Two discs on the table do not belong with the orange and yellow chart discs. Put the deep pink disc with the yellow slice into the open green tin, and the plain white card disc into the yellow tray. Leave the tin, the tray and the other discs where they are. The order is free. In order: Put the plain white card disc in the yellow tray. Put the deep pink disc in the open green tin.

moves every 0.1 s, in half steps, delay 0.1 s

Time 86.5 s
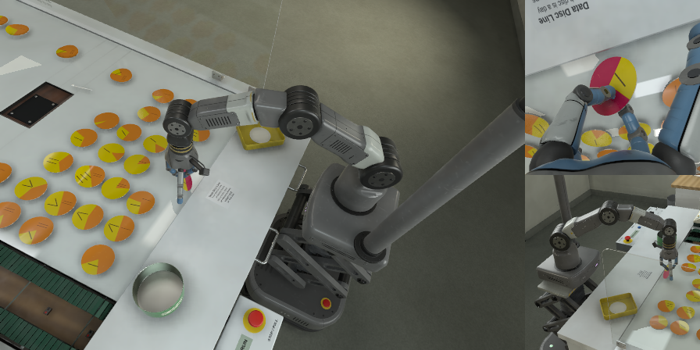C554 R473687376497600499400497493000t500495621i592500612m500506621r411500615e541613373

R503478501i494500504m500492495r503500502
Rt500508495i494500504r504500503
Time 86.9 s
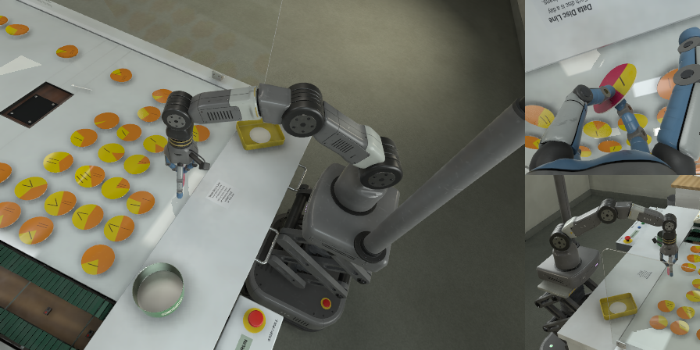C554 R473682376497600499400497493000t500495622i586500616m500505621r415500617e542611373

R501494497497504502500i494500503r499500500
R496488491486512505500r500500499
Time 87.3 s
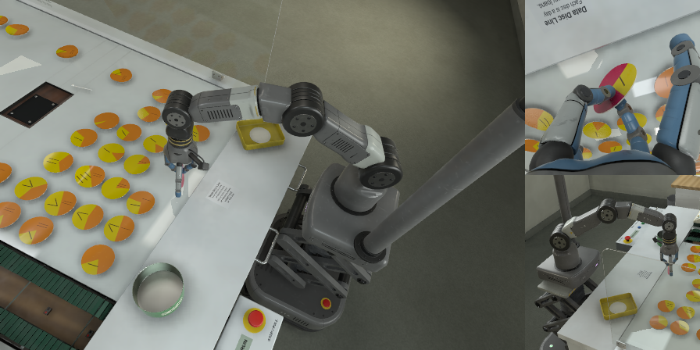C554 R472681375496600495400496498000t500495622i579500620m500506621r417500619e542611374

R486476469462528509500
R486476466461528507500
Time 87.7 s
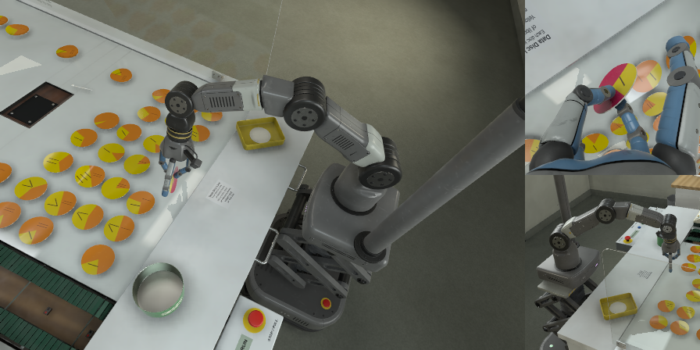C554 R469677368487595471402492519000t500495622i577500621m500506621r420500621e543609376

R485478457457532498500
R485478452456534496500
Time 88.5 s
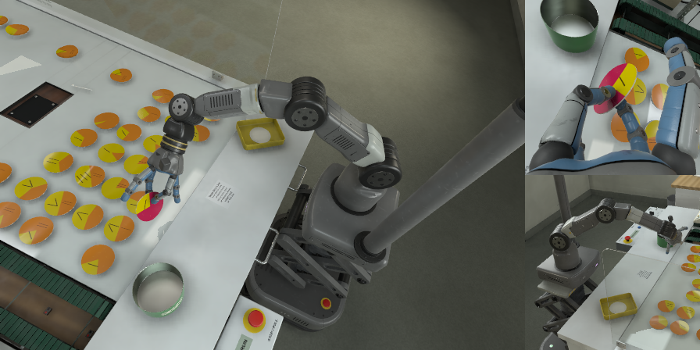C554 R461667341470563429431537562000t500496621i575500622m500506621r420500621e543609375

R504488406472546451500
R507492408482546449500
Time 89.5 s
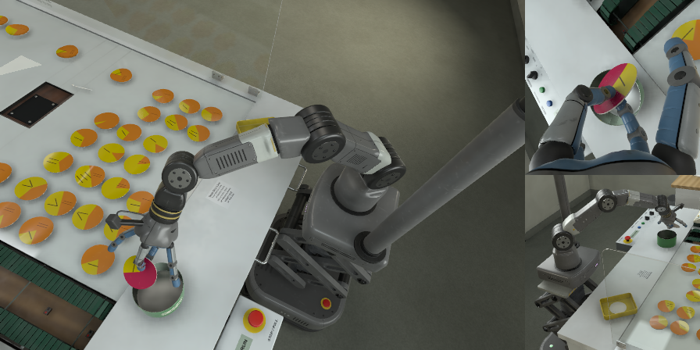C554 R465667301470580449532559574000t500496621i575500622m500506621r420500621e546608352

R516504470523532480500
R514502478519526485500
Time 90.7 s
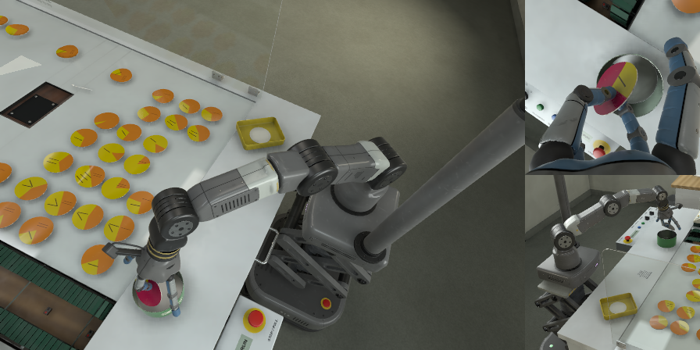C554 R470672294476593472560537571000t500496621i575500622m500507622r420500621e545619341

R503546501
R503544501
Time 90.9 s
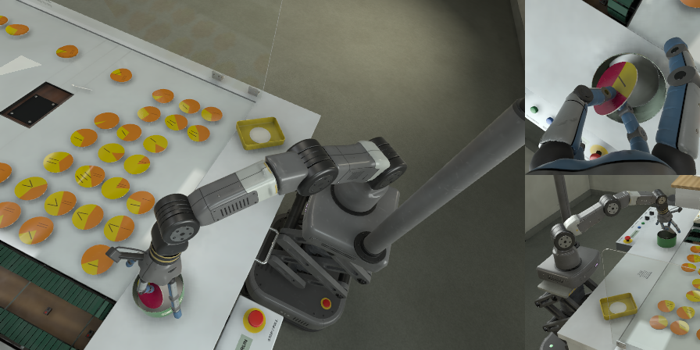C554 R470678294476593472561537570000t500496621i575500622m500507622r420500621e545619341

R504534502
R504524502m500491495
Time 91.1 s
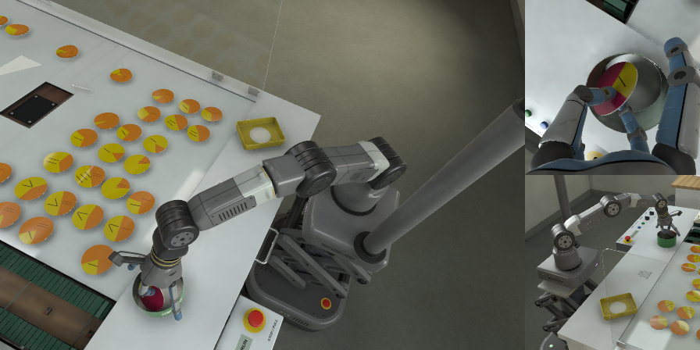C554 R470683294476593472561537570000t500496621i575500622m500507622r420500621e544620341

R503516501
R503510501
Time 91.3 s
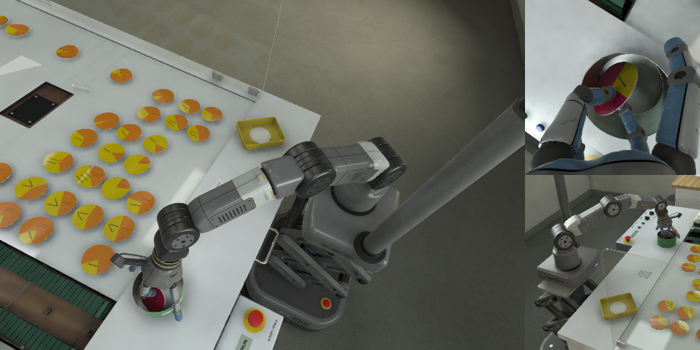C554 R470685294476593472561537570000t500496621i575500622m500507622r420500620e544621340

R503504501
hold
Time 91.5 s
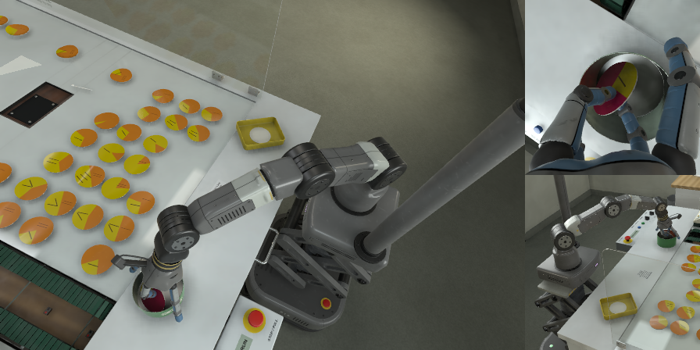C554 R470686294476593472561537570000t500496621i575500622m500507622r420500620e544621340

hold
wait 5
R504496502t500504498m500495498r498500499
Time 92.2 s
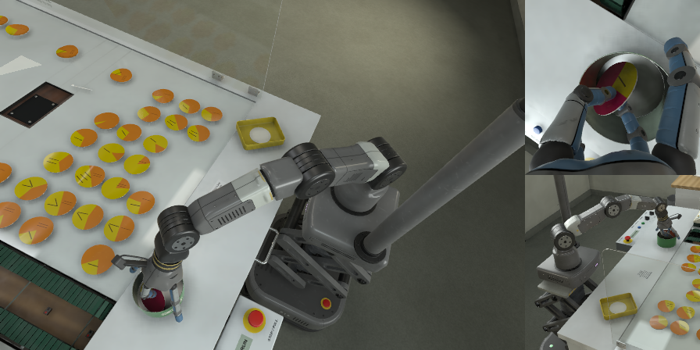C554 R470687294476593472561537570000t500496621i575500622m500507622r420500620e544621340

R505496504t500499500m500499500r499500500
R505496504502500499500t500498500m500502500
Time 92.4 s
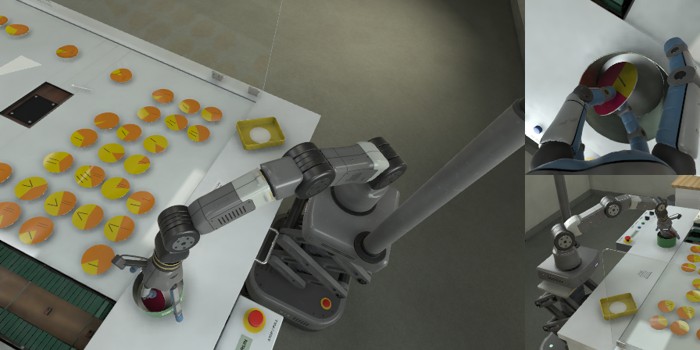C554 R470686294476593472561537570000t500496621i575500622m500507622r420500620e544621340

R505496504t500496500m500504500
R505496504502500499500t500491500i506500497m500509500r496500497
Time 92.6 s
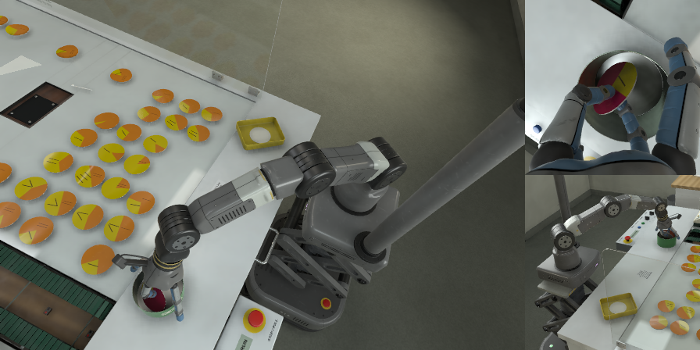C554 R470686294476593473561536571000t500494621i575500622m500508622r419500620e544621340

R506496505503500498500t500490501i513500493m500509500r491500494
R506498505503500498500t500492502i513500493m500507501
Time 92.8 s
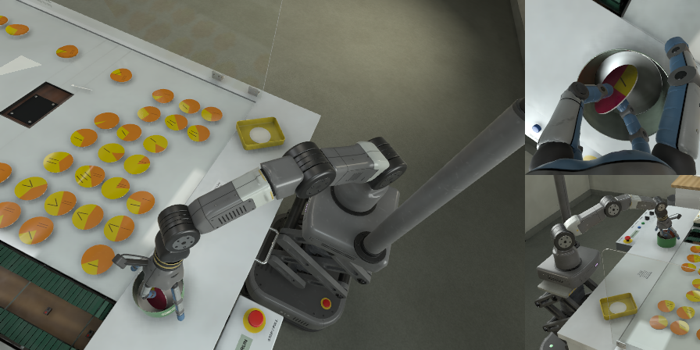C554 R471686295477594473561535571009t500490621i577500620m500512622r418500619e544621340

R506498505503500498500i514500491r491500493
R506494505505500497500t500498501i510500493r494500495
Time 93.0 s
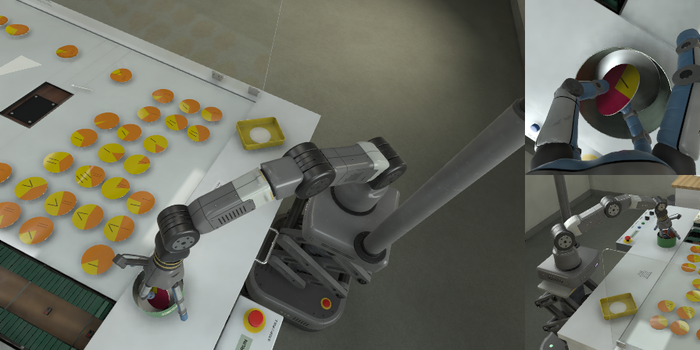C554 R471686295478594475561534571018t500485622i587500616m500516623r412500615e544621340

R505492504
R505488504503500498500i504500496
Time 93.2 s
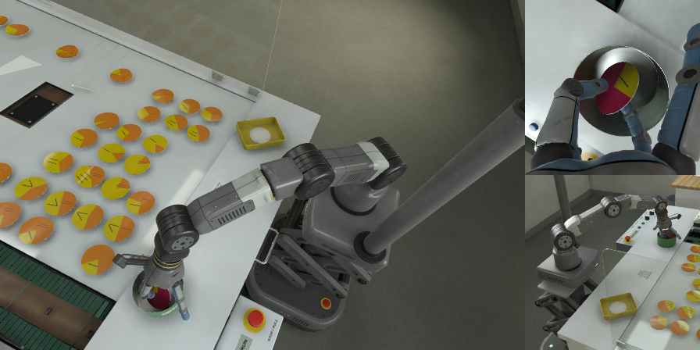C554 R471686296479595476562532572020t500484623i593500611m500517623r410500614e544622340

R505482504
R504474502i502500498
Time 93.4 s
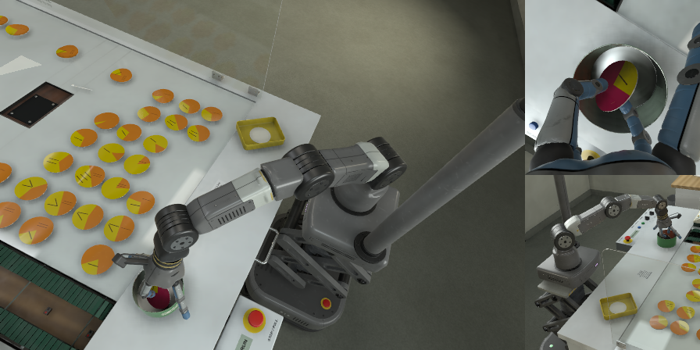C554 R472685296480595477562530572020t500483623i594500610m500517623r410500614e544622340

R504464502i501500499
R504456502i500500501
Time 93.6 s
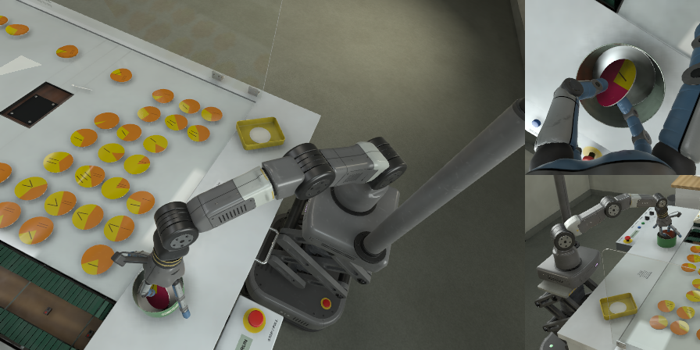C554 R472682296480595477562530572020t500483623i596500608m500517623r410500614e544621340

R504454502497500499500t500494500i500500501m500506500
R507460503488498501500t500482500m500518500
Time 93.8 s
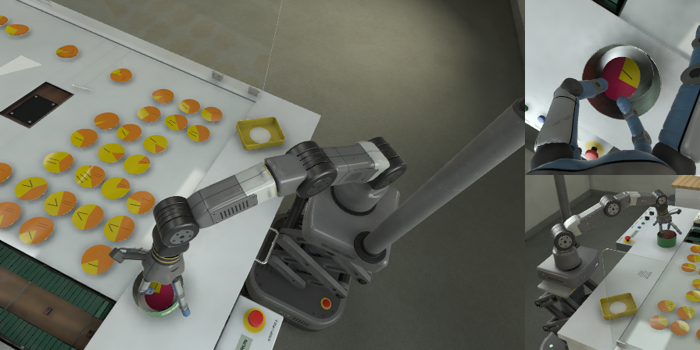C554 R472677296480595477562530572021t500483623i596500608m500517623r410500614e544620340

R511468502478498500500t500481500m500519500
R515472504471498503500
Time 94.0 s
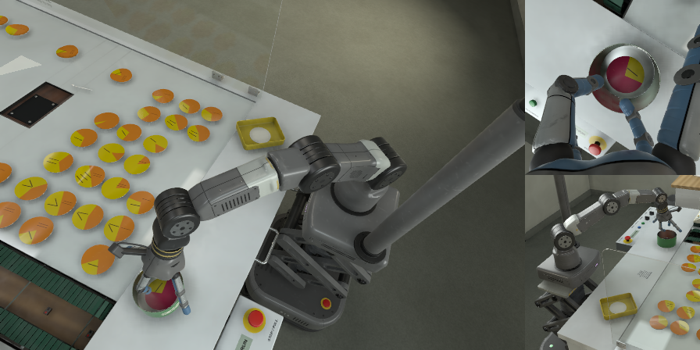C554 R473674296480594471561535571039t500473623i596500609m500526623r410500614e545617342

R515474504466496504500i501500499m500508500
R518474505466496504500r496500497
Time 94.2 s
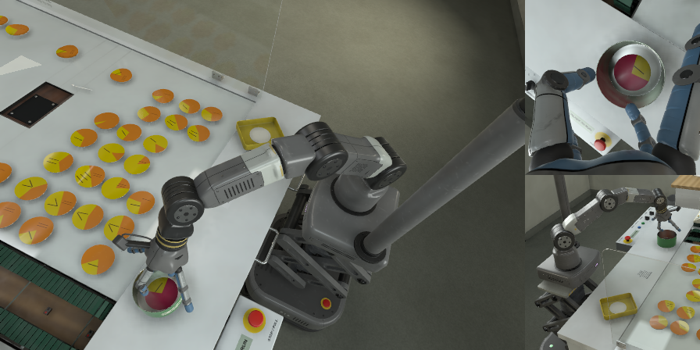C554 R474671296479589461560544567057t500464623i595500610m500535623r410500614e547611345

R517474503466498504500t500499500
R515474504466498504500
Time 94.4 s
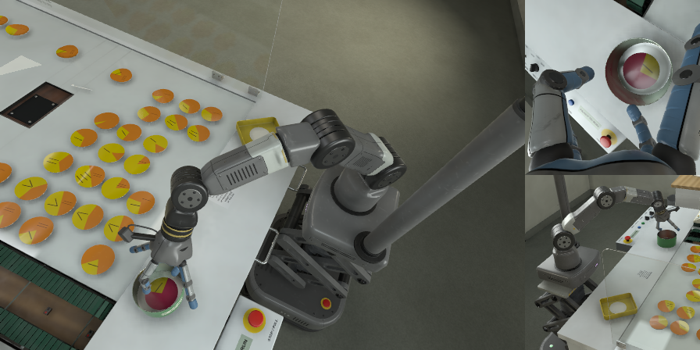C554 R475668296479583449559552562060t500463623i595500610m500536623r409500613e549606349

R517476503466496504500r497500497
R517476503465496502500r497500497
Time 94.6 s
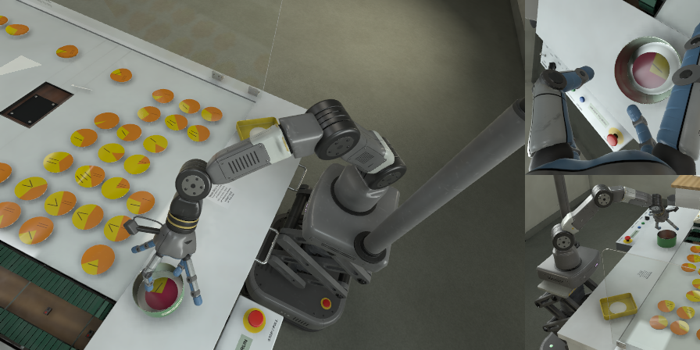C554 R477665296478576439557561555060t500463623i595500610m500537623r407500611e551602352

R515476504468498503500r497500497
R511478502473498504500r498500498
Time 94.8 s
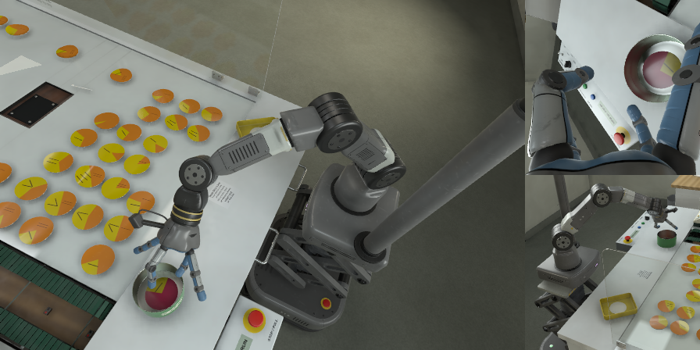C554 R478663296478567429556568547060t500463623i595500610m500537623r407500612e552600354

R508482502478498503500
R506490501
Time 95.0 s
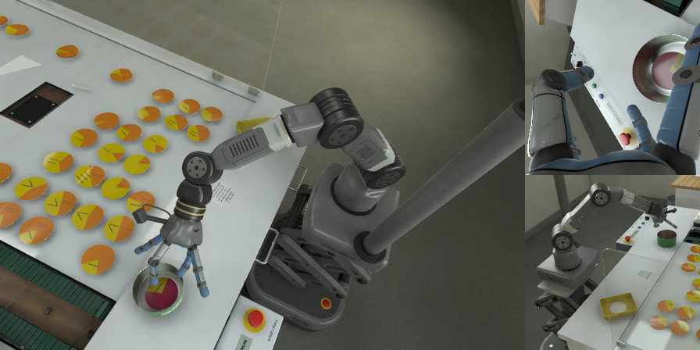C554 R479661296478560423555573541060t500463623i595500610m500537623r408500612e552599356

Rr496500496
hold
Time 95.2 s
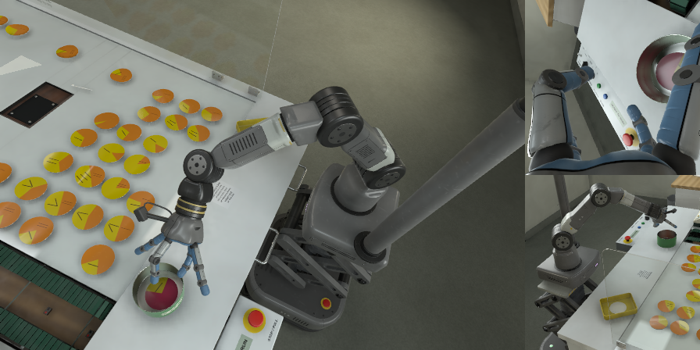C554 R479660296478558422555574539060t500463623i595500610m500537623r408500612e552599357

hold
hold
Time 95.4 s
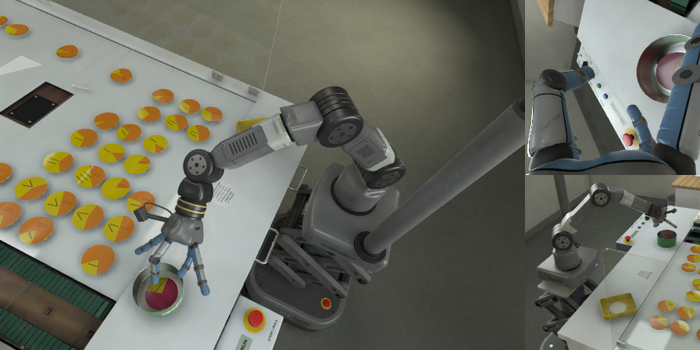C554 R479660296478558422555574539060t500463623i595500610m500537623r408500612e552599357

hold
hold
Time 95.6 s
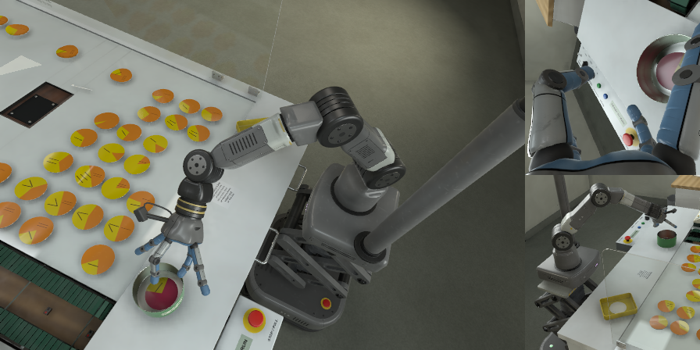C554 R479660296478558422555574539060t500463623i595500610m500537623r408500612e552599357

hold
hold
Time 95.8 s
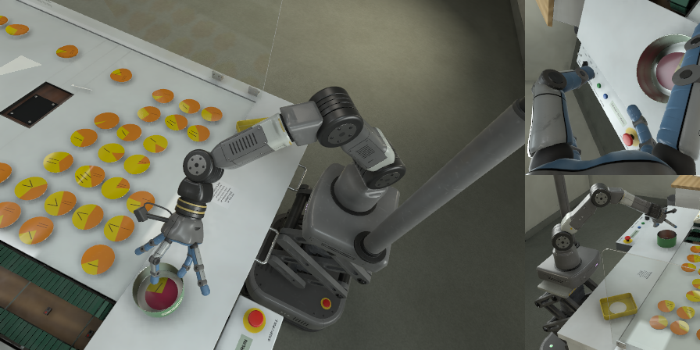C554 R479660296478558422555574539060t500463623i595500610m500537623r408500612e552599357

done
